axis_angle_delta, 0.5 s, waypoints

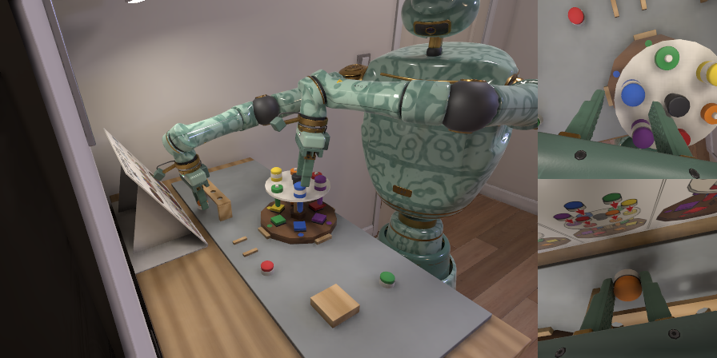R 615 -398 60, -15 2 -99, -17 -99 1, 31. L 480 -110 193, 13 -9 -99, -62 -78 -1, 54. Base. Camera 1019 376 550, -59 -67 -45, -73 68 -5

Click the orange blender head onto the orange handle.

right position: -3.5 3.1 13.0; rotation: 0.40 -0.92 0.05 0.6; gripper: 1.9
left position: -1.2 12.6 1.8; rotation: -0.39 -0.61 0.69 9.1
base: 0.0 0.0 0.0
